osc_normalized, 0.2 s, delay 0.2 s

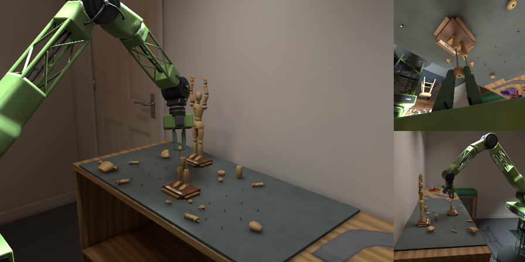R 836 11 1015, -20 -35 -91, 87 -49 0, 20. Base. Camera -25 -1042 1487, 64 71 -28, 75 -67 1

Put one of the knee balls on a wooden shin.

[-0.001, 0.006, -0.156, 0.000, 0.000, 0.000, 1.00, 0.000, 0.000, 0.000]
